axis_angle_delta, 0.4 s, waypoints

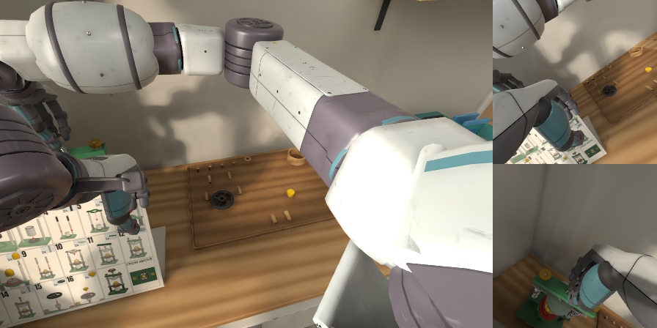R 841 -134 320, 1 5 -100, 85 -53 -2, 17, tips 20 38 153, 33 78 154, 8 75 154. L 498 -134 296, 0 0 -100, -76 65 0, 36, tips 22 -30 153, 33 -86 155, 9 -86 154. Base. Head -52 42. Camera 180 -67 639, 46 -59 -66, -79 -62 0

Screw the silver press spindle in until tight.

right position: 0.2 0.5 0.0; rotation: -0.01 0.05 -1.00 51.1; gripper: 0.3; thumb: 0.4 1.7 -0.5; index: -0.1 -0.9 -0.3; middle: 0.0 -0.7 -0.2
left position: 0.0 0.1 0.0; rotation: -0.41 -0.26 -0.87 0.6; gripper: 3.6; thumb: 0.1 0.0 0.0; index: 0.0 0.0 0.0; middle: 0.0 0.0 0.0
base: 0.0 0.0 0.0
